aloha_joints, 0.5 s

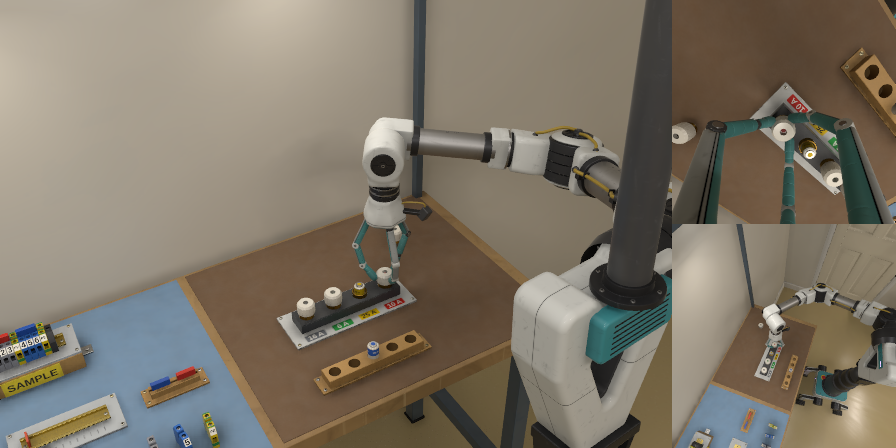R joints 78 29 -74 82 -105 96 131, 578 -68 60, 0 0 -100, -17 99 0, 29, tips 0 -21 199, 19 2 198, -13 18 198. Torso joints 325. Base. Camera -414 663 1090, 69 -43 -59, -56 -83 -5
[1.355, 0.505, -1.298, 1.438, -1.830, 1.675, 2.290, 0.16, 0.000, -0.021, 0.199, 0.019, 0.002, 0.198, -0.013, 0.018, 0.198, 0.325, 0.000, 0.000, 0.000]

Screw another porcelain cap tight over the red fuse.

[1.394, 0.508, -1.289, 1.428, -1.802, 1.704, 2.180, 0.20, 0.000, -0.025, 0.199, 0.022, 0.003, 0.198, -0.016, 0.020, 0.198, 0.325, 0.000, 0.000, 0.000]
